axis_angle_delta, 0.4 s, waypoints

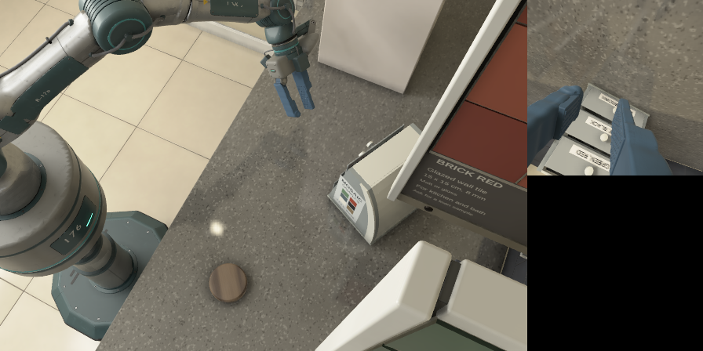R 554 515 140, 55 -35 -76, 34 92 -18, 36. Camera 771 -115 1186, -20 36 -91, 90 45 -2

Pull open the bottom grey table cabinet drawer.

position: 12.1 -1.3 -8.9; rotation: 0.11 -0.97 -0.22 20.0
